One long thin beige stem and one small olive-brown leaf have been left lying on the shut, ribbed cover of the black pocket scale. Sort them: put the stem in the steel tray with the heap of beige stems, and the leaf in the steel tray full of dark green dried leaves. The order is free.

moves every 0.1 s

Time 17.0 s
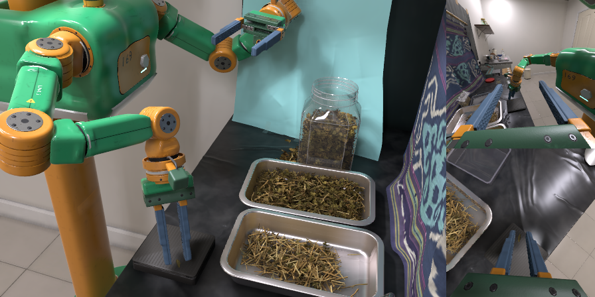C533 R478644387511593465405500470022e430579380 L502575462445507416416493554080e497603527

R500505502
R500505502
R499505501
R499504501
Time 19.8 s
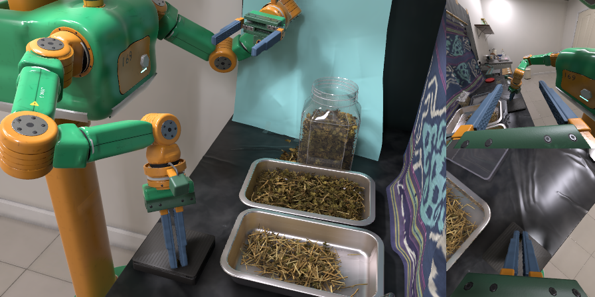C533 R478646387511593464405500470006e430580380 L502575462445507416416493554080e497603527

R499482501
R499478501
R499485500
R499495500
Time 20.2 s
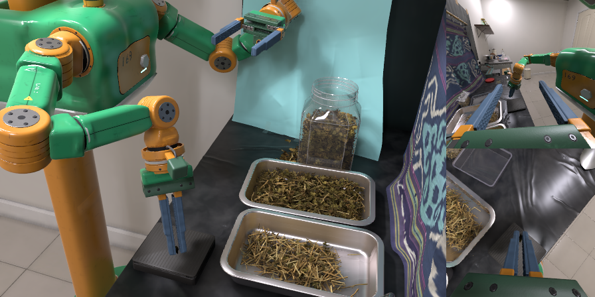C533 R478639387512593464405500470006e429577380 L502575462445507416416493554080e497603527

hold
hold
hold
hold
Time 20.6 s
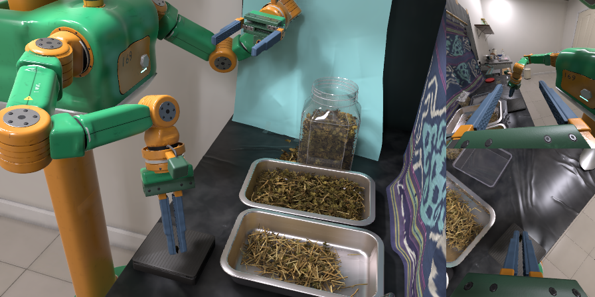C533 R478639387511593464405500470006e430577380 L502575462445507416416493554080e497603527

hold
hold
hold
hold
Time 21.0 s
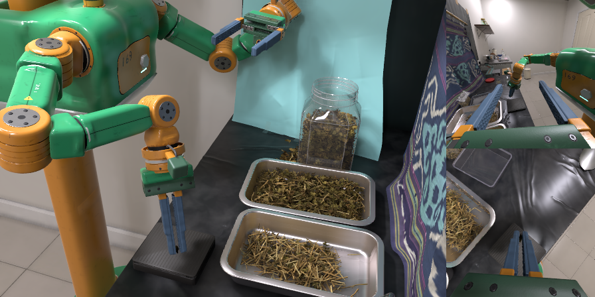C533 R478639387511593464405500470006e430577380 L502575462445507416416493554080e497603527

hold
hold
hold
hold
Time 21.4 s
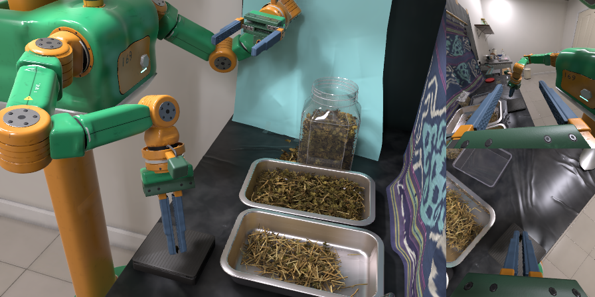C533 R478639387511593464405500470006e430577380 L502575462445507416416493554080e497603527

hold
hold
hold
hold
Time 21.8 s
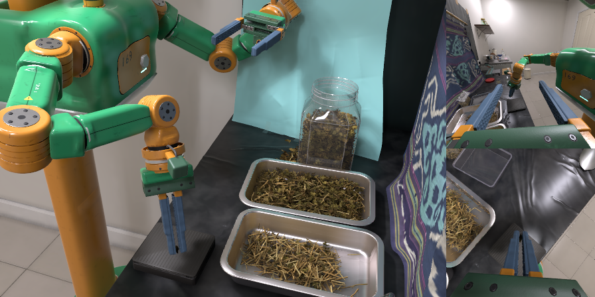C533 R478639387511593464405500470006e430577380 L502575462445507416416493554080e497603527

hold
hold
hold
hold
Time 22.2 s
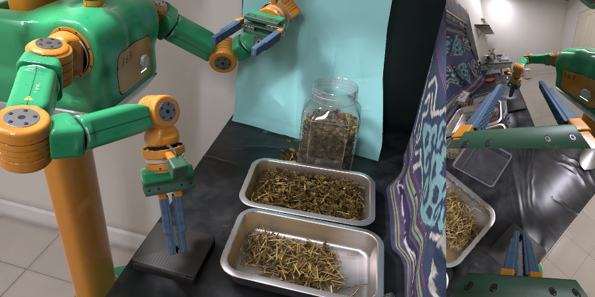C533 R478639387511593464405500470006e430577380 L502575462445507416416493554080e497603527

hold
hold
hold
hold
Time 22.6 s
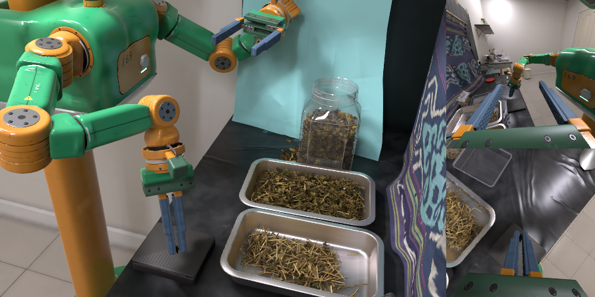C533 R478639387511593464405500470006e430577380 L502575462445507416416493554080e497603527

hold
hold
hold
hold
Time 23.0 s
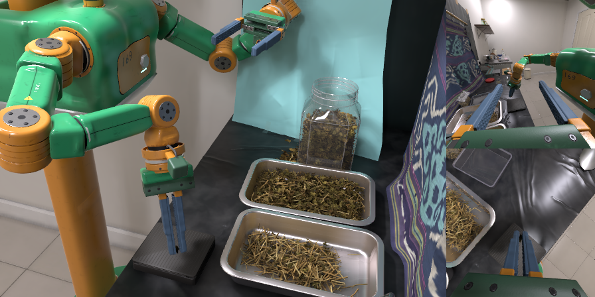C533 R478639387511593464405500470006e430577380 L502575462445507416416493554080e497603527

hold
hold
hold
hold
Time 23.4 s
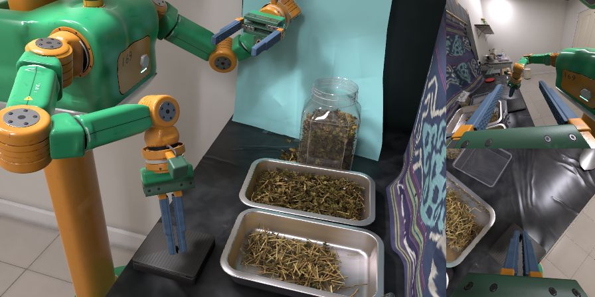C533 R478639387511593464405500470006e430577380 L502575462445507416416493554080e497603527

hold
hold
hold
hold
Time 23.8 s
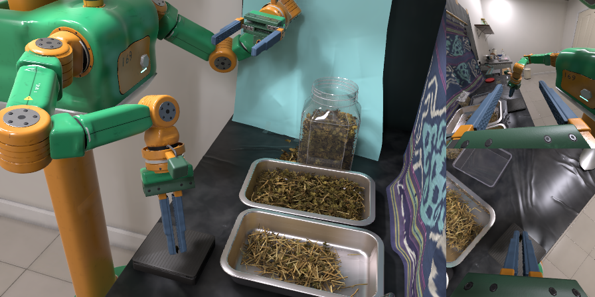C533 R478639387511593464405500470006e430577380 L502575462445507416416493554080e497603527

hold
hold
hold
hold
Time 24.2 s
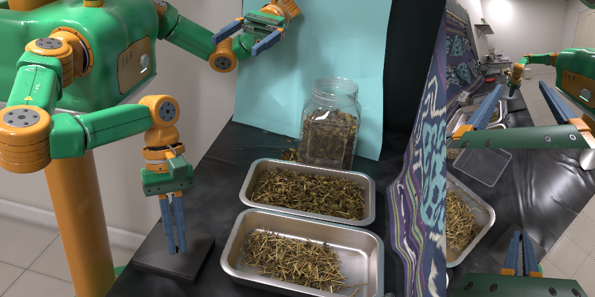C533 R478639387511593464405500470006e430577380 L502575462445507416416493554080e497603527

hold
hold
hold
hold
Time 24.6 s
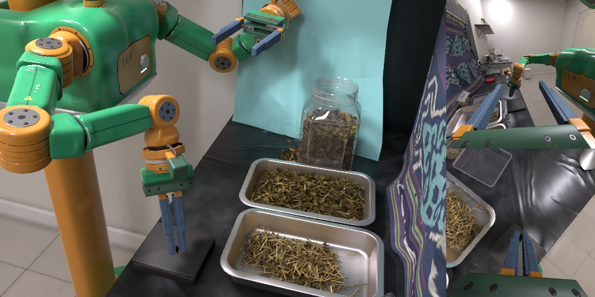C533 R478639387511593464405500470006e430577380 L502575462445507416416493554080e497603527

hold
hold
hold
hold
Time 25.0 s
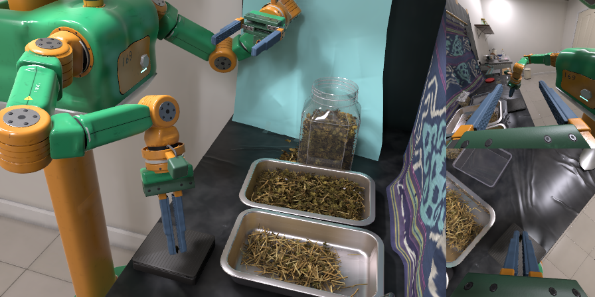C533 R478639387511593464405500470006e430577380 L502575462445507416416493554080e497603527

hold
R506495506500497500500
R514490512500493500500
R523491519499489499500
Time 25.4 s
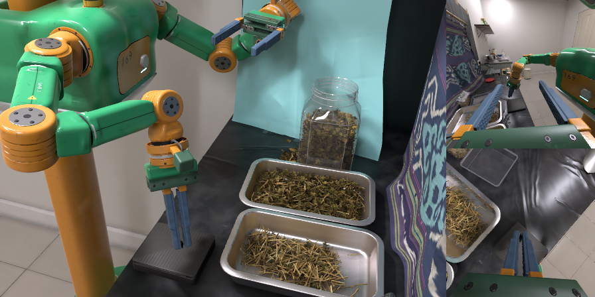C533 R481637390513593465406500465006e433577380 L502575462445507416416493554080e497603527

R531493525499486499500
R536495529500485499500
R539498532500483498500
R540500533500482498500
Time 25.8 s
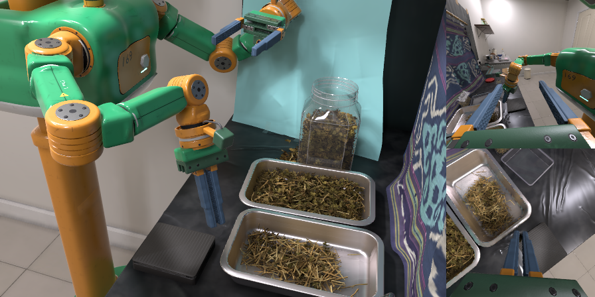C533 R497635401522592467416500445006e447578385 L502575462446507416416493554080e497603527

R540500533500483498500e532500521
R540500533500483498500e529498522
R540499533500482497500
R540500533500482497500
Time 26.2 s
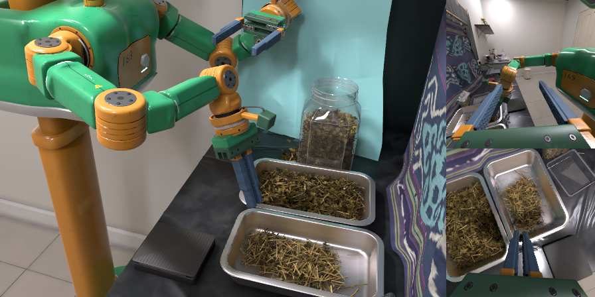C533 R515635415530591473433500426006e460578395 L502575462446507416416493554080e497603527

R540500534500482497500
R540500534500482498500
R540502533500482498500
R537509530500483497500
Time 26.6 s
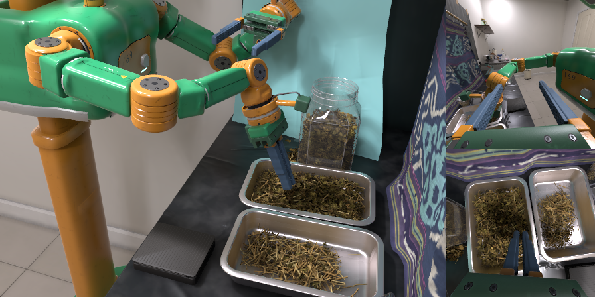C533 R531635428536591480452499412006e470578409 L502575462446507416416493554080e497603527

R532516527500484497500
R523521520500486497500
R514522513501489497500
R507518506501493498500
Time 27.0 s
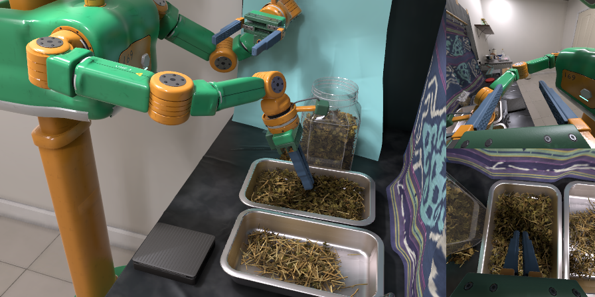C533 R544643438542590488474500403006e474582420 L502575463445507416416493554080e497603527

R503512502500495498500
R501506500
R499502500
hold
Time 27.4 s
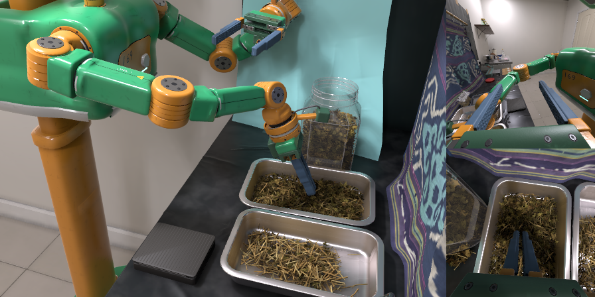C533 R545647439544589490478500402006e474584421 L502575462445507416416493554080e497603527

hold
hold
hold
hold
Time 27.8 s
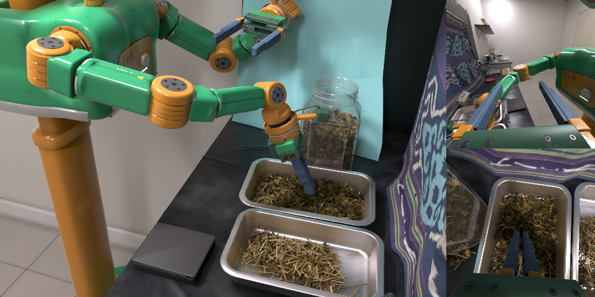C533 R545647439544589490478500402006e474584421 L502575462445507416416493554080e497603527

R498500499
hold
R498499499
hold
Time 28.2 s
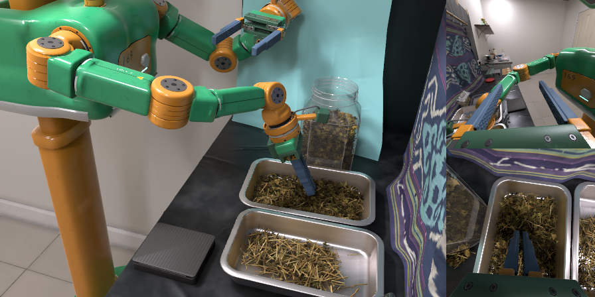C533 R545647439544589490478500402006e474584421 L502575462445507416416493554080e497603527

hold
hold
hold
hold
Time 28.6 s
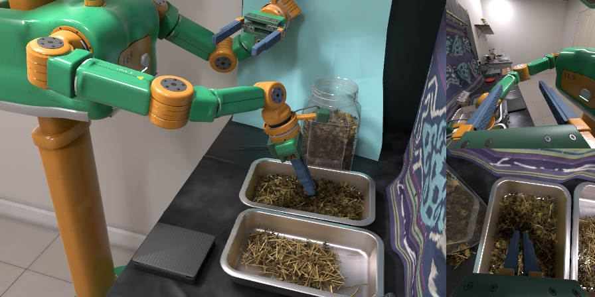C533 R545647439544589490478500402006e474584421 L502575462445507416416493554080e497603527

hold
hold
hold
hold
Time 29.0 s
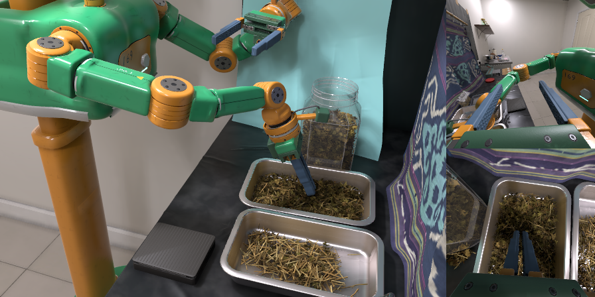C533 R545647439544589490478500402006e474584421 L502575462445507416416493554080e497603527

hold
R499500499500500500519
hold
hold
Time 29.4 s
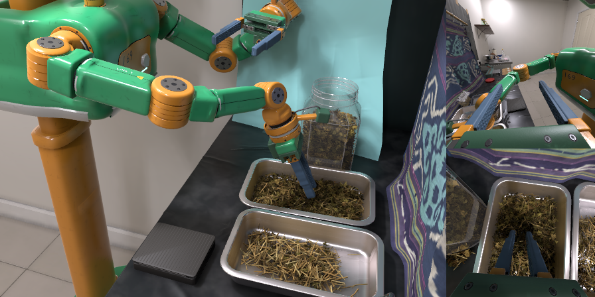C533 R545647439544589490478500402023e474584421 L502575462445507416416493554080e497603527

R498499500
R497497499
R496489498
R495478497500500500519
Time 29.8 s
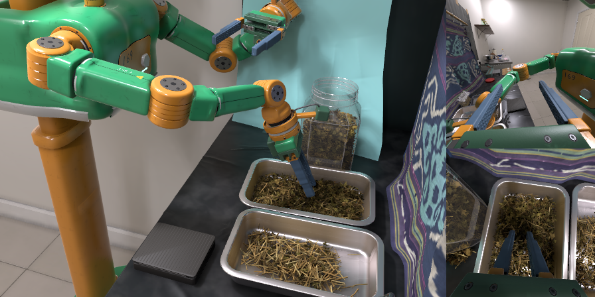C533 R545646439544589490478500402025e474583420 L502575463445507416416493554080e497603527

R491468494
R488462491500499500540
R486464490500500500525
R487470490500500500515
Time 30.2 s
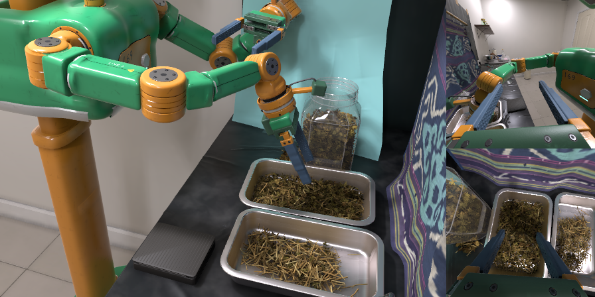C533 R541632436544589490479500402069e472576412 L502575463445507416416493554080e497603527

R489478491
R492485494
R495492497
hold
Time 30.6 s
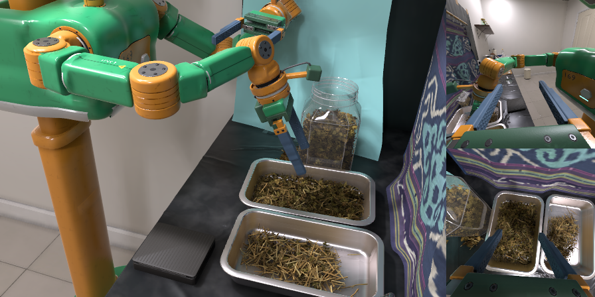C533 R537623433544589490479500402080e470573408 L502575462445507416416493554080e497603527

hold
hold
hold
hold
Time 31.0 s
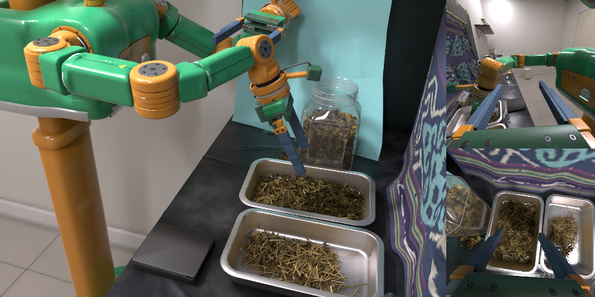C533 R537623433544589490478500402080e470572408 L502575462445507416416493554080e497603527

hold
hold
hold
hold
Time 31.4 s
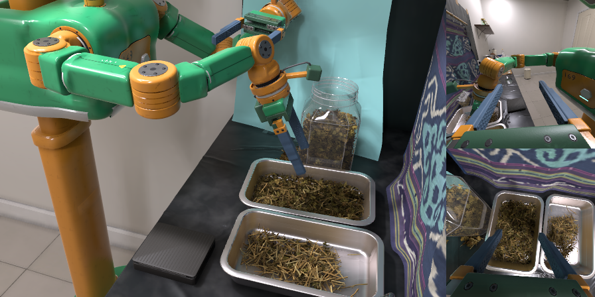C533 R537623433544589490478500402080e470572408 L502575462445507416416493554080e497603527

hold
hold
hold
hold
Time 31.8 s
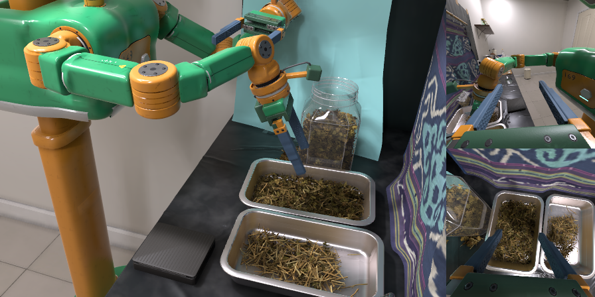C533 R537623433544589490478500402080e470572408 L502575462445507416416493554080e497603527

hold
hold
hold
hold
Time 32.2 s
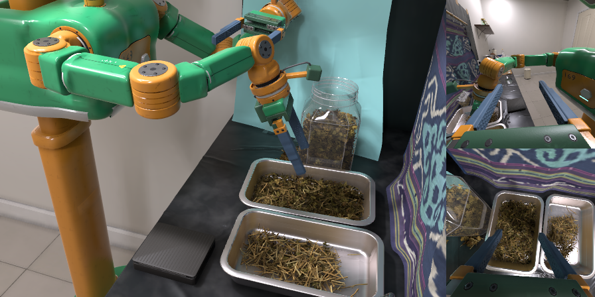C533 R537623433544589490478500402080e470572408 L502575462445507416416493554080e497603527

hold
hold
hold
hold
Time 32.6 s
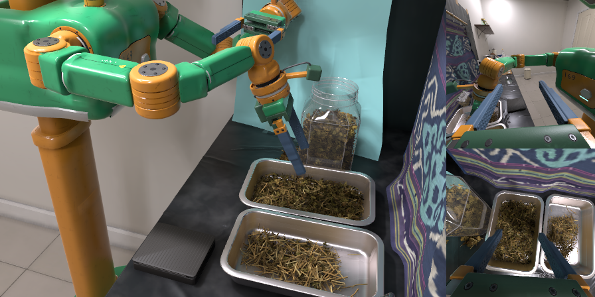C533 R537623433544589490478500402080e470572408 L502575462445507416416493554080e497603527

hold
hold
hold
hold
hold
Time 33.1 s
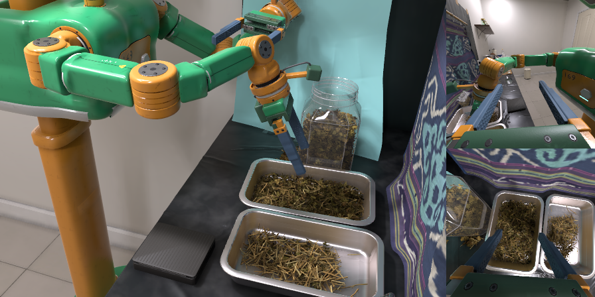C533 R537623433544589490478500402080e470572408 L502575462445507416416493554080e497603527

hold
hold
hold
hold
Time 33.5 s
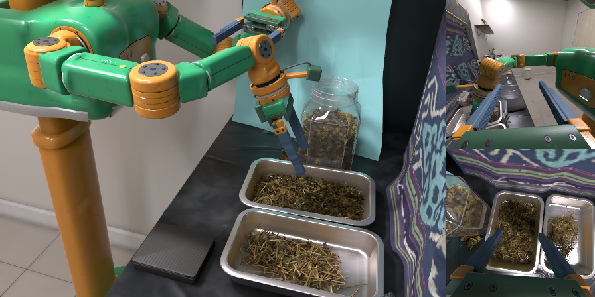C533 R537623433544589490478500402080e470572408 L502575462445507416416493554080e497603527

hold
hold
hold
hold
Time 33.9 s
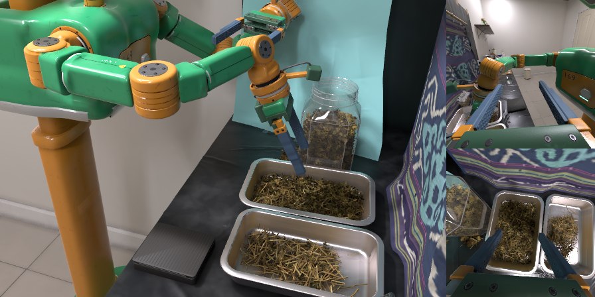C533 R537623433544589490478500402080e470572408 L502575462445507416416493554080e497603527

hold
hold
hold
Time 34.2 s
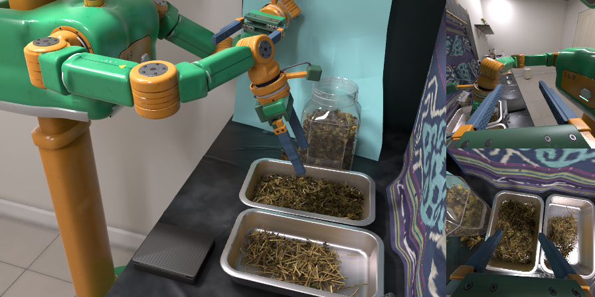C533 R537623433544589490478500402080e470572408 L502575462445507416416493554080e497603527

hold
hold
hold
hold
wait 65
done
